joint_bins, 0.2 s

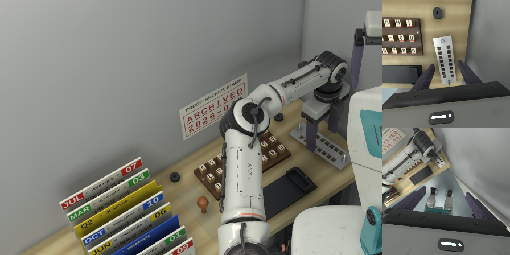R joints 145 0 -119 52 149 -107 46, 439 -32 1188, 0 0 -100, 0 -100 0, 128. L joints 101 7 -116 55 114 -77 91, 584 74 824, 0 0 -100, 75 -66 0, 76. Torso joints 270. Camera -490 200 2149, 63 13 -76, 10 -99 -9

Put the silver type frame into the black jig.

128 128 128 128 128 128 128 255 126 128 128 128 127 129 128 151 128
